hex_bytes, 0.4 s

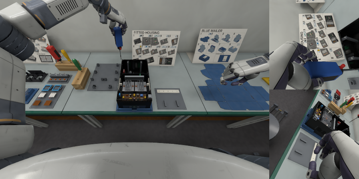R 431 334 266, 0 100 0, -100 0 9, 9, tips 17 30 107, 18 64 108, 6 44 74, -10 40 66, -21 39 60. L -99 252 602, -17 91 38, -93 -3 -36, 36, tips 15 -20 124, 21 -71 126, 4 -71 125, -13 -71 122, -28 -67 109. Base. Head 0 54. Camera 611, 0 81 58, 100 0 0

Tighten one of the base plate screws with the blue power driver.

800800800800800800E7380080080080080080080080080080080080080080080087F60D8E28BB7F098DC8C800800800800800800800800800800800800800800800800800800800800
